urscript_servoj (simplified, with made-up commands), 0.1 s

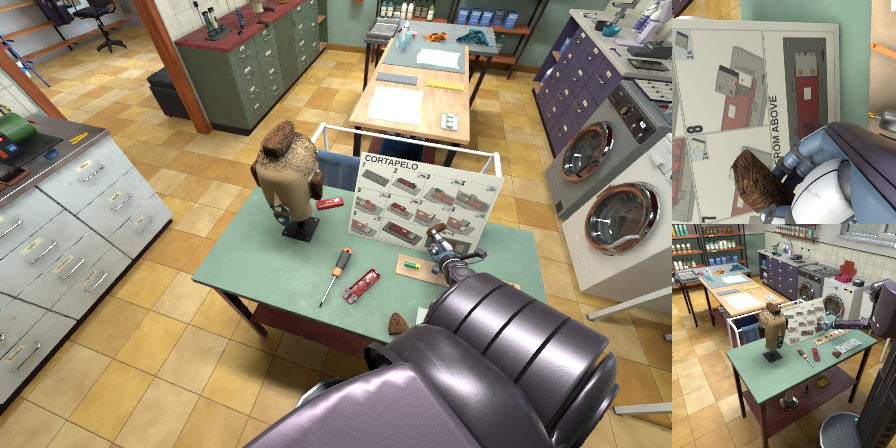R joints -22 23 33 69 109 -8 69, 309 -565 992, 96 -25 11, -2 -49 -87, 16, tips 12 24 104, 20 54 105, 5 53 105, -8 35 47, -18 35 43. Torso joints 938. Base. Head -35 53. Camera 110 -46 1651, 50 -34 -80, -57 -82 0
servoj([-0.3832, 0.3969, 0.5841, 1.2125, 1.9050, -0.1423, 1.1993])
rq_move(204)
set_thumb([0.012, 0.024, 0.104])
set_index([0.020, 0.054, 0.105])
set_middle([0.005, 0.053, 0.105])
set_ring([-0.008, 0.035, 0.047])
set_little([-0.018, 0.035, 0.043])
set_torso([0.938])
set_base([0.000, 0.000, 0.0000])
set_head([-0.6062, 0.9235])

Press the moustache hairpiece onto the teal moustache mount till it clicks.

servoj([-0.2956, 0.2846, 0.5150, 1.3015, 1.8936, 0.0551, 1.2250])
rq_move(251)
set_thumb([0.015, 0.049, 0.094])
set_index([0.018, 0.041, 0.100])
set_middle([0.004, 0.041, 0.100])
set_base([0.000, 0.000, 0.0005])
